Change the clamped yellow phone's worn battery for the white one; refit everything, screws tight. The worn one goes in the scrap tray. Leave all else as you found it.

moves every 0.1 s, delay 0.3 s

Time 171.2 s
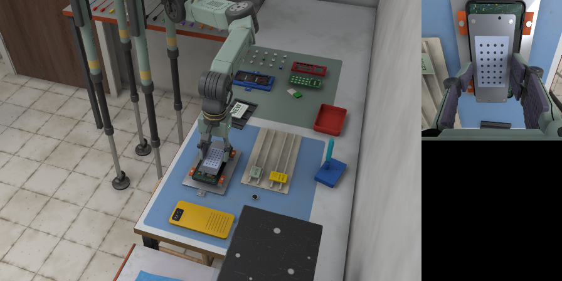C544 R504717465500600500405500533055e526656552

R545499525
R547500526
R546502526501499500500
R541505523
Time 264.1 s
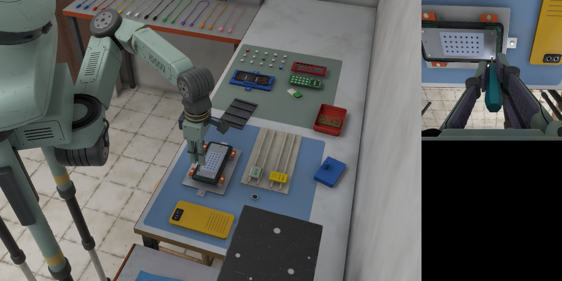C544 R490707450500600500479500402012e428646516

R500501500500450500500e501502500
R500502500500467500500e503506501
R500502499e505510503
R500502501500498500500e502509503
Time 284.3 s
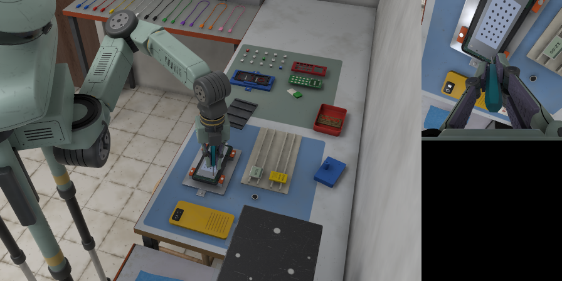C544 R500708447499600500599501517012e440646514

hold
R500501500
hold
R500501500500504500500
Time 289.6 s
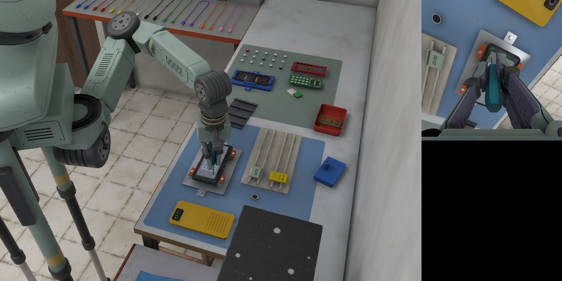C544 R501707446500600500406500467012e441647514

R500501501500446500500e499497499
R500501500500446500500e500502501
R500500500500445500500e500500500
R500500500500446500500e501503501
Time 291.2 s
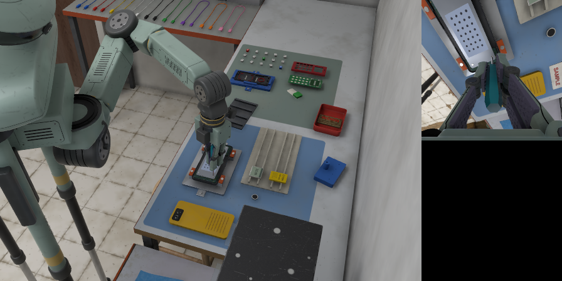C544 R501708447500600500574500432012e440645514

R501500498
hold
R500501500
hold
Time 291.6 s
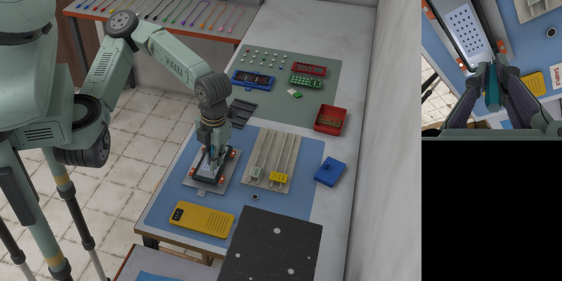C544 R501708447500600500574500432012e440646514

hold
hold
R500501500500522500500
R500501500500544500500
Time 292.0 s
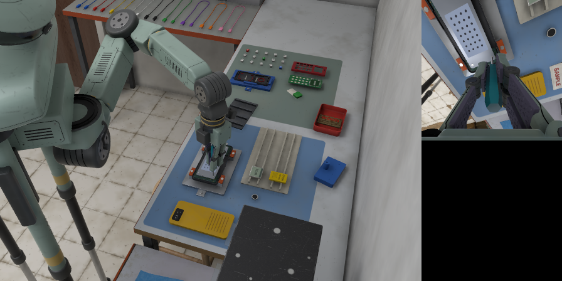C544 R501708447500600500574500432012e440645514

R501501500500554500500
R501501500500553500500
R501501500500555500500
R500501500499554500500
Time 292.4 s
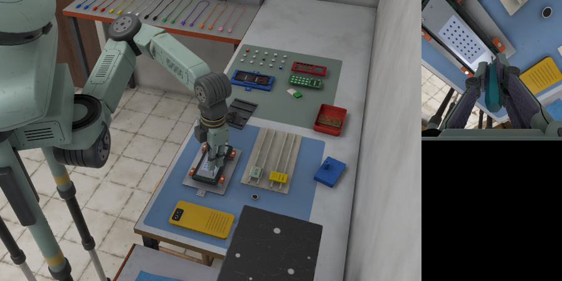C544 R501708447500600500532500405012e442651515

R500501500499555500500
R500501500500554500500e503508501
R500501499500555500500
R500501499500555500500e499497500
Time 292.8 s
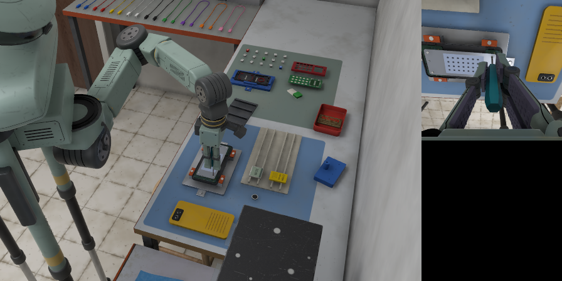C544 R501708447500600500465500406012e445658516

R500501500500554500500e499499500
R500501500500554500500e498499501
R500501500500555500500e500500500
R500501500500555500500e501502500
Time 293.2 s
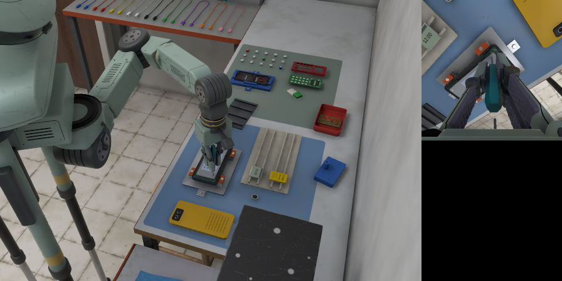C544 R501708446500600500405500468012e446661517

R500501500500553500500e499498500
R500501500500554500500
R500501500500555500500e500500500
R500501500500554500500e500500500
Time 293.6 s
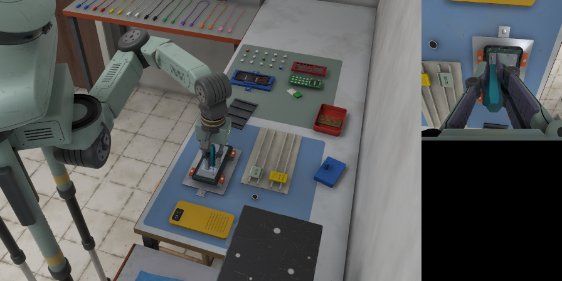C544 R501708446500600500411500545012e446661517

R500501500500554499500e498498500
R500501500500555499500e499500500
R500501500500554500500
R500501500500553500500
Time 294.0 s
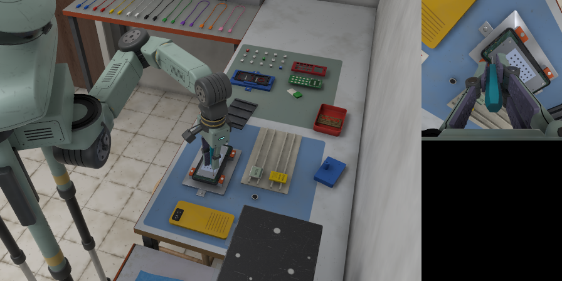C544 R500708446500600500470500595012e446661517

R500501500500555500500
R500501500500550500500
R500501500500532500500
R500500500499512500500
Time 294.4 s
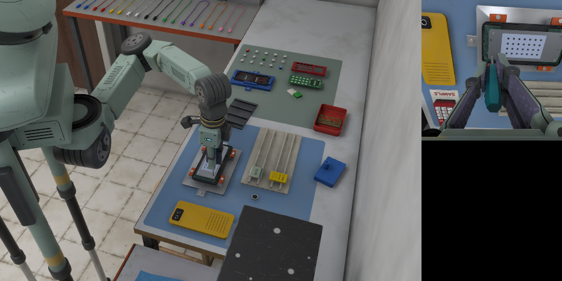C544 R500708446500600500546500589012e448667517

R500497500
R500493500500496499500e496488500
R500494500500478499500e488467499
R500498500500458500500e486462498
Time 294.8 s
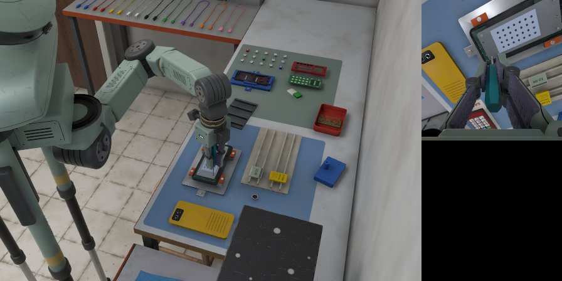C544 R500708447499600500570501572012e449670517

R500500500499448500500
R500500499499446500500
R500500500500446500500
R501500500500446500500e495483496
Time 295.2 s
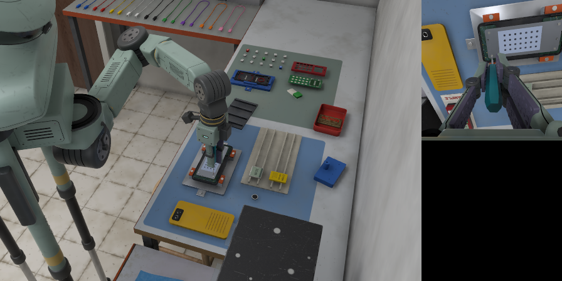C544 R500706446500600500536500593012e446660517

R501500500500445500500
R500500500500447500500e494484496
R500500500500447500500e497494499
R500501500499445500500e499498499
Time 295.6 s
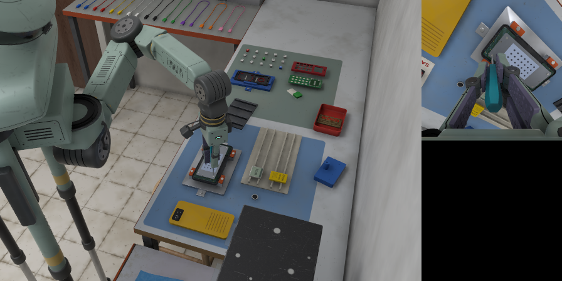C544 R501707446500600500449500586012e442649515

R501501500499445500500e499501501
R500500500500446500500e499498500
R500500500500446500500e501502500
R500500501500446500500e499498499
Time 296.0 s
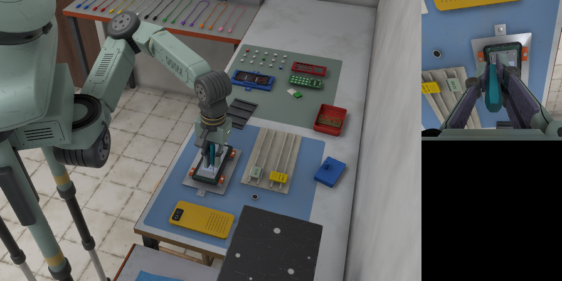C544 R501707446500600499403500525012e441647514

R500500501500446500500e499500500
R500500501500446500500e500497498
R500501500500447500500e501501500
R500501500500445500500e502504501
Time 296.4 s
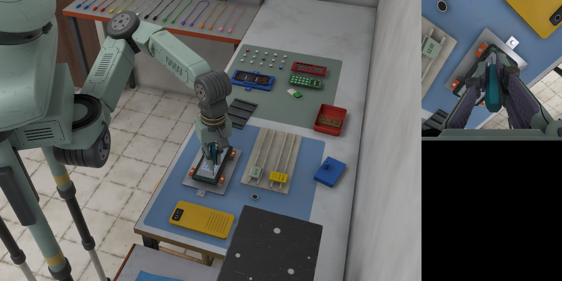C544 R501707447500600500415500448012e441647514

R500500500500446500500e501502500
R500500500500446500500e499497499
R500500501500445500500e500501500
R499500501500446500500e500501500
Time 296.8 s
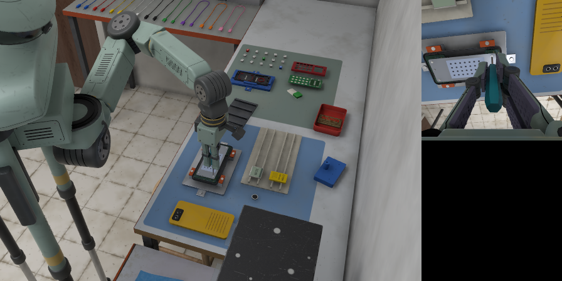C544 R501707447500600500476500403012e441647514

R500500500500446500500e501501500
R500501500500449500500e500499500
R499502499500468500500
R499503499500487500500
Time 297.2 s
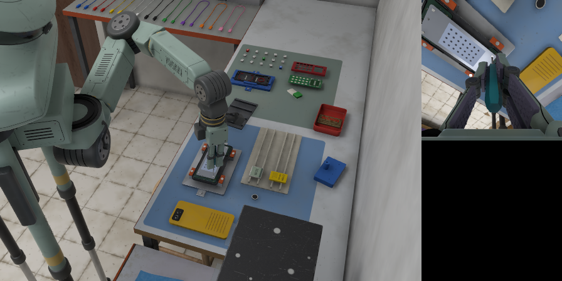C544 R501707447500600500544500410012e441647514

R499502501
R500501503
R501501500
R501501498
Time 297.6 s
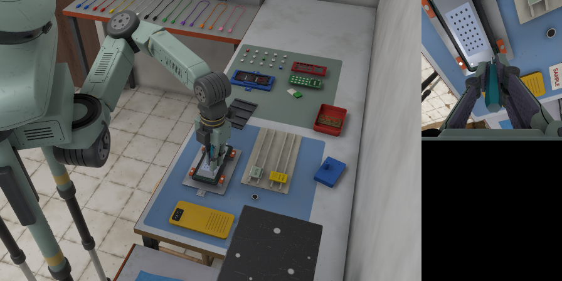C544 R500708446500600500575500434012e441646514

R501500499
R501500502
R501500501
R501500498
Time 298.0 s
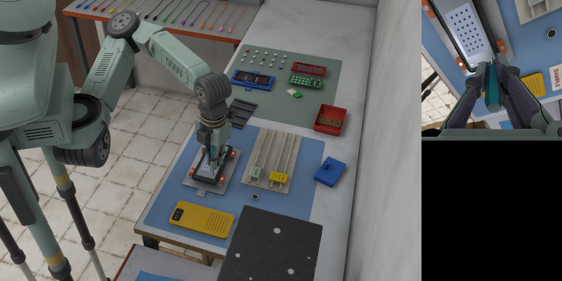C544 R501708447500600501575501434012e441646514

R501500498
R500501500
hold
hold
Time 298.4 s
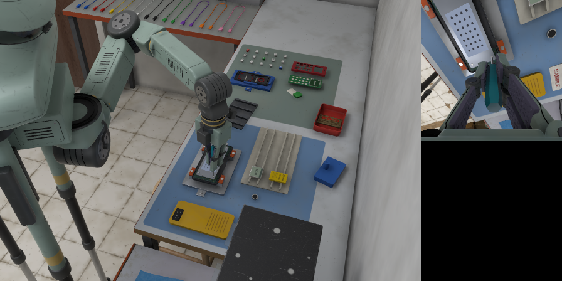C544 R501708447499600501575501434012e441646514

hold
R500501500500522500500
R500501500500544500500e507524506
R501501500500553500500
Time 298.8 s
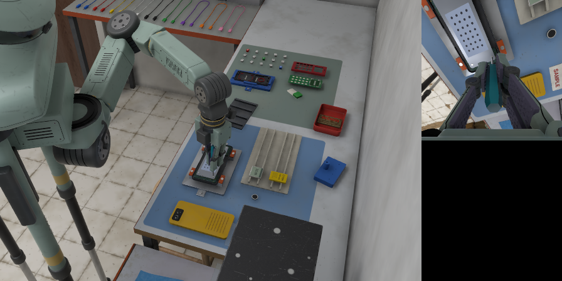C544 R501708447500600500575500433012e441646514

R501501500499554500500
R501501500499555500500
R500501500500555500500
R500501499500555500500e503507501
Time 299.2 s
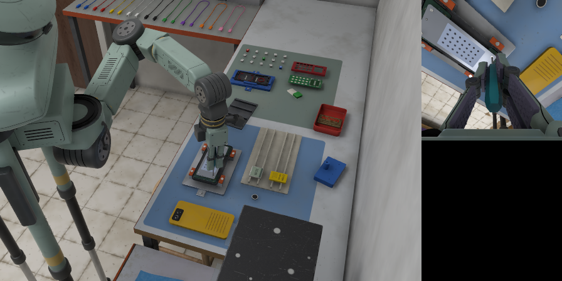C544 R501708447500600500515500401012e444656516

R500501499500554500500
R500501499500554500500e500501501
R500501500500555500500e499499500
R500501500499554500500e500503500
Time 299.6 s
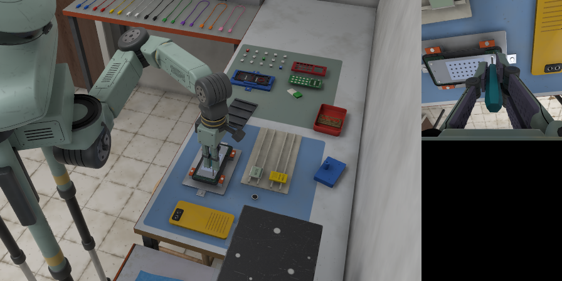C544 R501708447500600500447500415012e446660517

R500501500500554500500e499499500
R500501499500554500500
R500501499500553500500e499499501
R500501500500554500500e500500500
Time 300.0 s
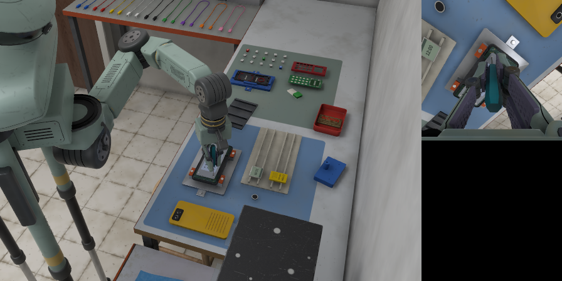C544 R501708446500600500401500489012e446661517

R500501500500554500500e498498501
R500501500500555500500e500500500
R500501500500555500500e501502500
R500501500500555500500e500500500
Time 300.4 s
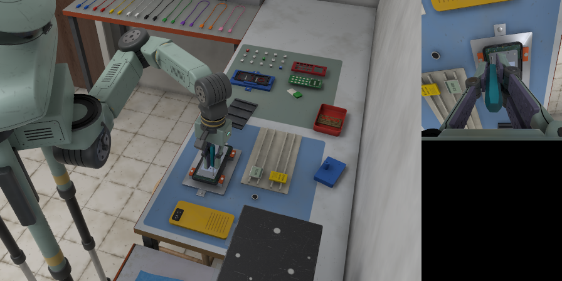C544 R501708446500600500422500562012e446661517

R500501500500555500500e500505502
R500501500500555499500e498499500
R500501500500554499500e498501501
R500501500500555500500
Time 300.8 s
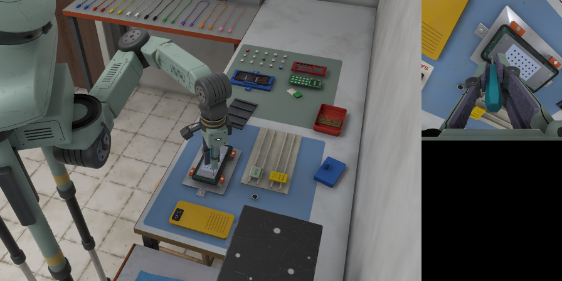C544 R500708446499600500490500600012e446662517

R500501500500551500500
R500501500500532500500
R500500500
R500497500500502500500
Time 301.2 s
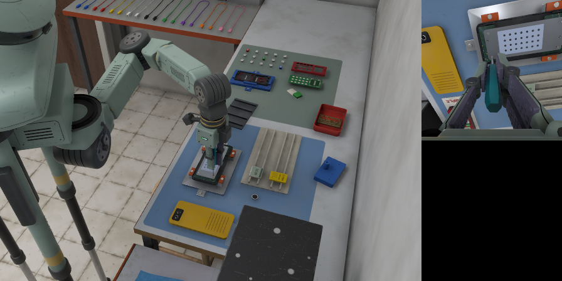C544 R500708446500600500563500578012e447665517

R500493500500497500500
R500494500500478500500
R500498500500457500500
R500500500500447500500e490476499
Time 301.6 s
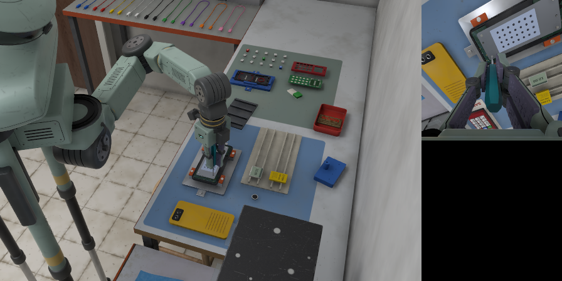C544 R500707446500600500570500571012e448666517

R500500500499446500500
R500500499499445500500
R501501499500446500500e494483497
R501500500500445500500
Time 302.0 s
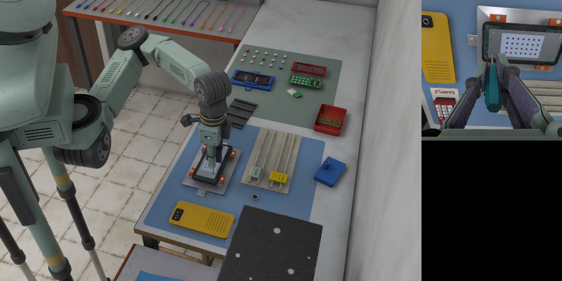C544 R500706446500600500507500600012e445657516

R500500500500445500500
R500500500500446500500e494483496
R501500500500445500500e498495499
R501500500500444500500e499498500
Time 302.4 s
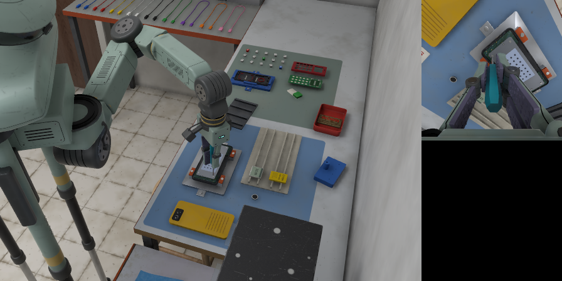C544 R501707446500600500434500575012e442648515

R500500501500445500500e500501500
R500500501500445500500e501504501
R500501500500445500500e500502501
R501501500500445500500e501501500
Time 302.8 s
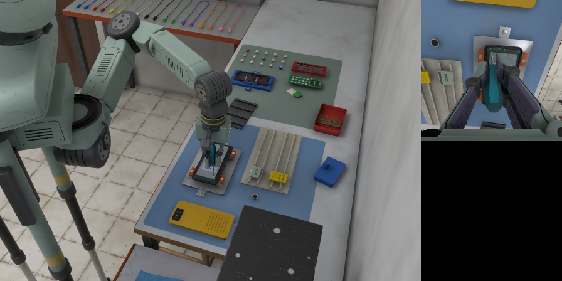C544 R501707446500600500401500515012e441647514

R500500500500446500500e499498500
R500500501500445500500e500500500
R500500501500446500500e498498500
R500501500500445500500e500501500
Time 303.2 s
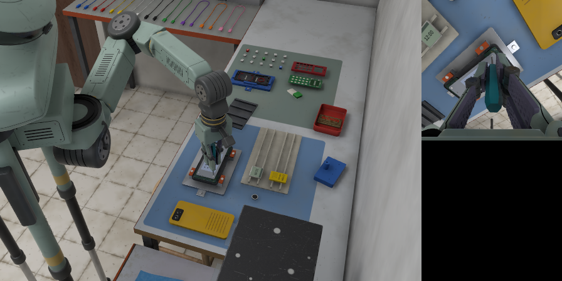C544 R501707446500600500420500439012e441647514

R499500500500445500500e499498499
R499500500500445500500e498496499
R500500501500445500500e501504501
R500501500500445500500e501501500
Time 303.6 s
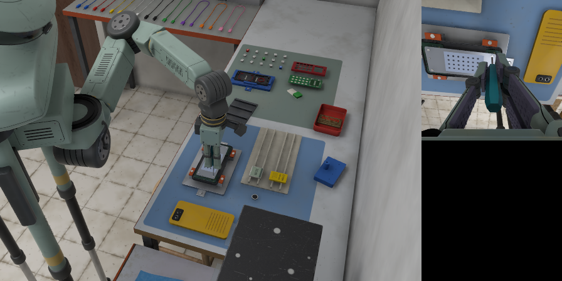C544 R501707447500600500488500401012e441647514

R500501500500449500500e502505501
R499502499500468500500e503508502
R499503499500488500500
R500502501
